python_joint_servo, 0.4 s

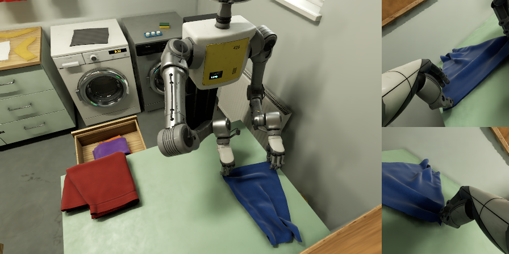R joints 70 35 -124 130 10 -101 148, 468 -114 837, 19 -6 -98, 94 -26 20, 0, tips 18 48 133, 26 53 135, 4 53 136, -11 51 131. L joints -6 15 -32 121 -6 -54 20, 513 124 830, 32 -11 -94, -89 31 -34, 37, tips 14 -21 135, 25 -75 136, 7 -75 136, -11 -75 131. Torso joints 781. Base. Camera 849 -520 1748, -59 30 -75, 40 91 5
right.servo_j([1.227, 0.615, -2.169, 2.261, 0.176, -1.768, 2.578])
right.gripper.move(0.000)
right.move_thumb(0.018, 0.048, 0.133)
right.move_index(0.026, 0.053, 0.135)
right.move_middle(0.004, 0.053, 0.136)
right.move_ring(-0.011, 0.051, 0.131)
left.servo_j([-0.098, 0.270, -0.560, 2.119, -0.113, -0.936, 0.343])
left.gripper.move(0.037)
left.move_thumb(0.014, -0.021, 0.135)
left.move_index(0.025, -0.075, 0.136)
left.move_middle(0.007, -0.075, 0.136)
left.move_ring(-0.011, -0.075, 0.131)
torso.move(0.781)
base.move(0.000, 0.000, 0.000)

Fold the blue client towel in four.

right.servo_j([1.193, 0.662, -2.161, 2.261, 0.064, -1.709, 2.474])
right.move_thumb(0.023, 0.083, 0.112)
right.move_index(0.018, 0.028, 0.122)
right.move_middle(0.006, 0.040, 0.128)
left.servo_j([0.012, 0.239, -0.557, 2.091, -0.056, -1.227, 0.372])
left.gripper.move(0.034)
left.move_thumb(0.015, -0.024, 0.135)
left.move_index(0.025, -0.074, 0.136)
left.move_middle(0.007, -0.074, 0.135)
torso.move(0.782)
